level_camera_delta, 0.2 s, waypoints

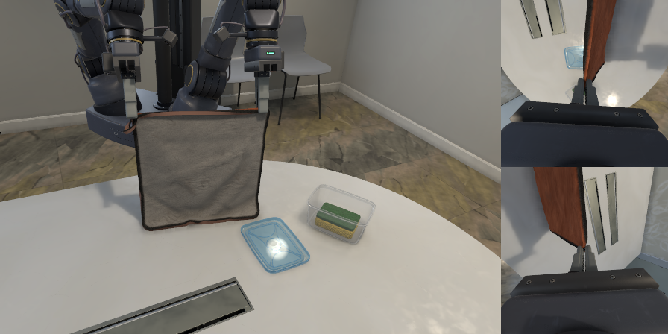R -207 323 676, 15 82 -55, 22 -57 -79, 3. L 50 321 746, 9 94 -33, -26 34 91, 3. Camera 605, 4 54 84, 100 -8 0

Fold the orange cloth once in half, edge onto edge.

R489512535515500504498 L490513536502500501497
